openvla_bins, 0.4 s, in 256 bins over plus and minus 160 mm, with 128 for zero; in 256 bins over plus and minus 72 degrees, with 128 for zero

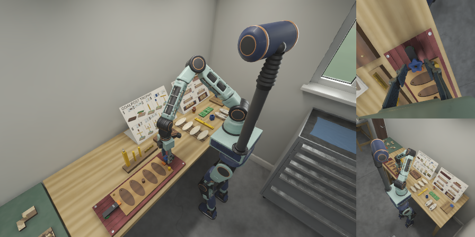R -72 241 1045, -1 76 65, 59 54 -61, 55. Base. Camera 942, 0 -76 -65

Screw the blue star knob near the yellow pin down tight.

128 128 128 128 128 128 61 128 128 128
